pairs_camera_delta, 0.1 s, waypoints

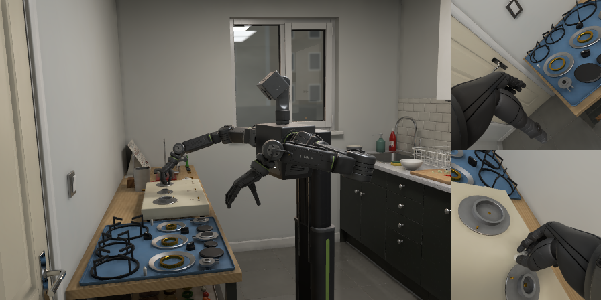R -327 186 2148, 4 99 13, -80 11 -59, 4, tips 13 31 104, 20 46 105, 5 48 106, -9 36 47, -18 35 43. L 60 177 1268, 3 99 14, 100 -4 9, 81, tips 13 10 103, 18 -89 104, 3 -90 105, -11 -90 102, -24 -88 86. Base. Camera 609, -3 -99 -14

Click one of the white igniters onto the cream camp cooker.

R: position x=+0 y=+4 z=+34 rotation rx=+0.2 ry=-1.1 rz=-0.1 grip=-4 thumb thumb_x=+0 thumb_y=+9 thumb_z=-3 index index_x=-1 index_y=-4 index_z=-2 middle middle_x=+1 middle_y=-4 middle_z=-2 ring ring_x=+0 ring_y=+0 ring_z=+0 little little_x=+1 little_y=-1 little_z=+1 | L: position x=+0 y=+0 z=+0 rotation rx=+0.1 ry=+0.0 rz=+0.0
